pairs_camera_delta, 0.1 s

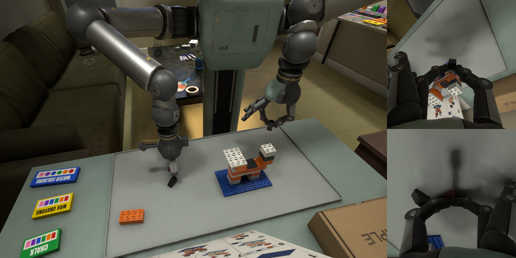R -69 134 691, 3 77 64, -19 -62 76, 0, tips 0 -10 128, 23 100 131, 0 5 130, -23 103 129. L 248 -23 636, -3 75 66, 88 33 -34, 9, tips 0 15 144, 23 -89 140, 0 -12 146, -23 -82 144. Base. Camera 560, -3 -76 -65

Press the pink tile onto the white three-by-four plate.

R: position x=+10 y=+0 z=+4 rotation rx=+0.3 ry=-0.1 rz=+0.0 thumb thumb_x=+0 thumb_y=+2 thumb_z=+1 index index_x=+0 index_y=+3 index_z=-2 middle middle_x=+0 middle_y=-1 middle_z=+1 ring ring_x=+0 ring_y=+0 ring_z=+0 | L: position x=+0 y=+1 z=+0 grip=-9 thumb thumb_x=+0 thumb_y=-23 thumb_z=-11 index index_x=+0 index_y=+0 index_z=+0 middle middle_x=+0 middle_y=+38 middle_z=-26 ring ring_x=+0 ring_y=+0 ring_z=+0 | base forward=+0 left=+0 turn_left=+0.0
